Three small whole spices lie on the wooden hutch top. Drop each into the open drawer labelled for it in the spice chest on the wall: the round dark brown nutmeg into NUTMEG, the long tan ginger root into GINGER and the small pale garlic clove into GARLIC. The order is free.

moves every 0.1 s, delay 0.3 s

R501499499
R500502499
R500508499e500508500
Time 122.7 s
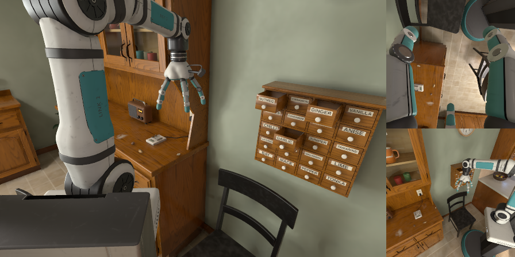C524 R486558443500600500400500497158t500410647i585472647m553573647r447573647l415472647e449486349

R500514499e500516500
R501520499e500520500
R501525500e500520501
R500523499e500520500
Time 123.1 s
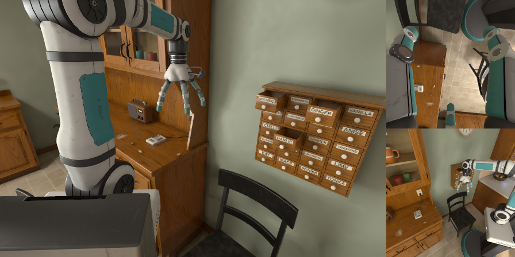C524 R486562443500600500400500497158t500410647i585472647m553573647r447573647l415472647e449490349

R500520499e500520500
R501519499e500520500
R501518499e500520500
R500518499e500520500
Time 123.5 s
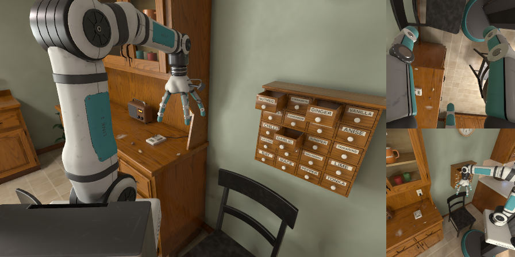C524 R486572443500600500400500497158t500410647i585472647m553573647r447573647l415472647e449499349

R500519499e500520500
R501519499e500520500
R501518500e500520500
R500514500e500520500
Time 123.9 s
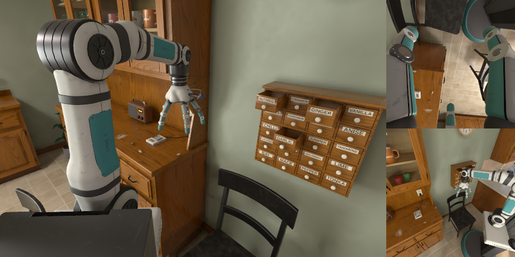C524 R486581443500600500400500497158t500410647i585472647m553573647r447573647l415472647e449508349

R500506499e500513499
hold
R501500499
hold
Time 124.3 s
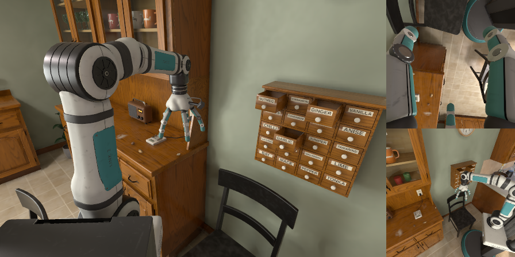C524 R486587443500600500400500497158t500410647i585472647m553573647r447573647l415472647e449516349

hold
R494505506501499500500t500501500i499500500l501500500
R488510513502498499500t500504500i496501500m498497500r502497500l504501500
R482515520503496499500t500507500i493502500m496494500r504494500l507502500
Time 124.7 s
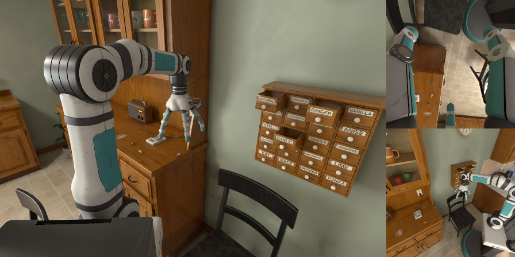C524 R486587443500600500400500497158t500410647i585472647m553573647r447573647l415472647e449515349

R478518526504495499500t500510500i491503500m494492500r506492500l509503500
R474521531505495499500t500510500i490503500m494491500r506491500l510503500
R472523533506495499500t500509500i490504500m494491500r506491500l510504500
R471525533506494499500t500506500i490504500m494491500r506491500l510504500
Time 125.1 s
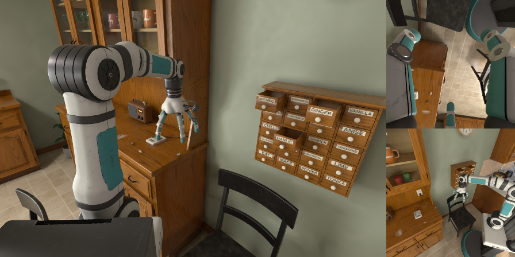C524 R478594452501600504400502491149t500417647i578474647m549567647r451567647l422474647e450516352

R471525534506494500500t500505500i490504500m493491500r507491500l510504500
R471524534506494500500t500505500i490503500m493491500r507491500l510503500
R471524534506494500500t500506500i490503500m493491500r507491500l510503500
R471524534506494501500t500507500i489503500m493491500r507491500l511503500
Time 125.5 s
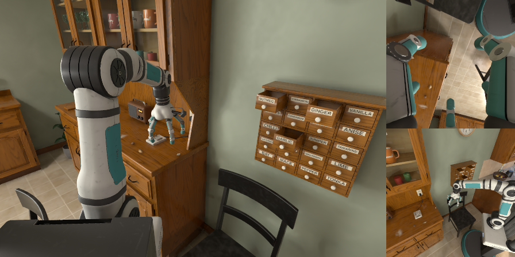C524 R465605467502599512402504483125t500427647i566479647m541556647r459556647l434479647e450517361

R471524534506494501500t500508500i489503500m493491500r507491500l511503500
R472524534506494501500t500509500i489503500m493491500r507491500l511503500
R472524533506494501500t500509500i489504500m493491500r507491500l511504500
R472523534507494502500t500509500i489504500m493490500r507490500l511504500
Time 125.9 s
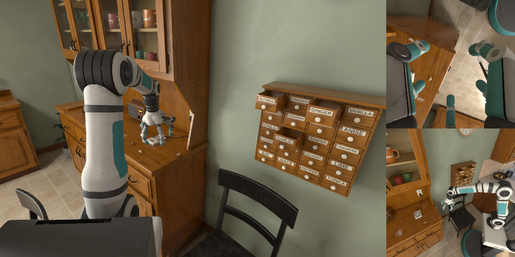C524 R451616482500598520404505474102t500435647i554482647m533546647r467546647l446482647e448520374

R472523534507494502500t500509500i489504500m494491500r506491500l511504500
R472524534506494502500t500510500i495502500m497495500r503495500l505502500
R472524534506494503500t500511500i495501500m498497500r502497500l505501500
R473524535506494503500t500511500
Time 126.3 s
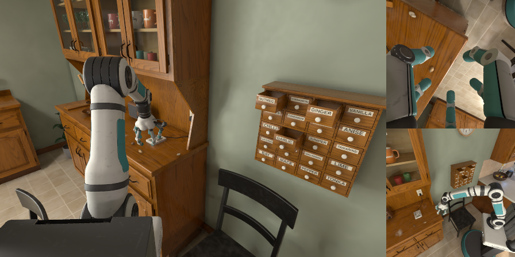C524 R437627497496596528406506466077t500446647i542487647m525535647r475535647l458487647e445525386

R474523535506494503500t500504499i493502498m496494498r504494498l507502498
R477523536506494504500t500511497i482506494m489485494r511485494l518506494
R480521535506493504500t500503500i501500500m500500499r500500499l499500500
R483518532505493504500m503504501r497504501
